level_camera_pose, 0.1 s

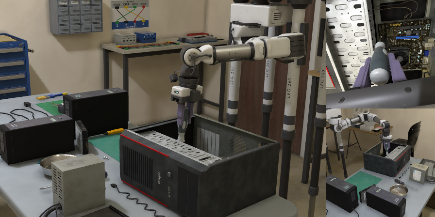R 78 500 1562, -8 100 -3, 67 8 74, 31. Base. Camera 731, 0 28 96, 100 -1 0
R520625641492600497567508574031 B500500500

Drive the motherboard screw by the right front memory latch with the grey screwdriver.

R519626640493600496596508527022
